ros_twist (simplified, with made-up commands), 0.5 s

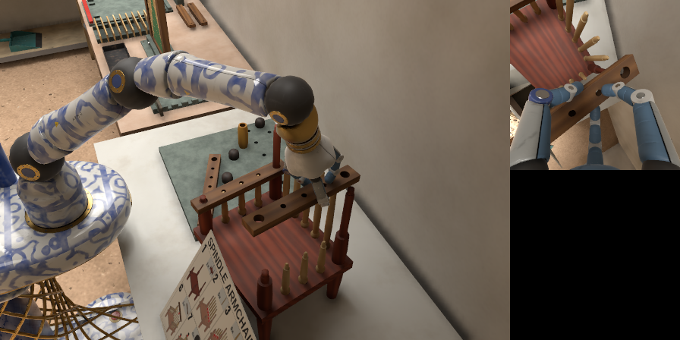R 574 -358 417, 35 9 -93, 65 -74 17, 35, tips 0 -28 146, 18 9 144, -24 14 147. Base. Camera 222 -918 1064, 26 68 -68, 93 -37 -1

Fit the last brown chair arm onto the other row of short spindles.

twist: {linear: {x: 0.016, y: -0.030, z: -0.006}, angular: {x: 0.00, y: 0.00, z: 0.01}}
gripper: {position: 0.020}
thumb: {thumb_x: 0.000, thumb_y: 0.000, thumb_z: 0.000}
index: {index_x: 0.000, index_y: 0.002, index_z: 0.000}
middle: {middle_x: 0.000, middle_y: 0.000, middle_z: 0.000}
cmd_vel: {linear: {x: 0.000, y: 0.000}, angular: {z: 0.000}}
